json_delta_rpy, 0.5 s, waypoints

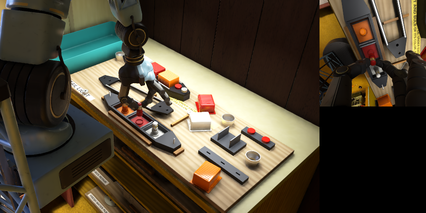R 502 106 107, 9 -4 -99, 88 -46 10, 8, tips 0 -17 174, 30 98 175, 0 15 177, -30 98 176. Base. Camera -221 -559 827, 63 50 -60, 64 -76 4

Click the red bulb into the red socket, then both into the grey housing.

{"arm": {"position": {"x": -1.3, "y": 1.5, "z": -20.0}, "rotation": {"roll": 0.3, "pitch": -0.1, "yaw": 0.2}, "grip": 0.00, "thumb": {"thumb_x": 0.0, "thumb_y": 26.5, "thumb_z": -13.0}, "index": {"index_x": 0.0, "index_y": -0.1, "index_z": 0.1}, "middle": {"middle_x": 0.0, "middle_y": -42.2, "middle_z": -25.1}, "ring": {"ring_x": 0.0, "ring_y": -0.1, "ring_z": 0.1}}, "base": {"forward": 0.4, "left": 0.0, "turn_left": 0.0}}
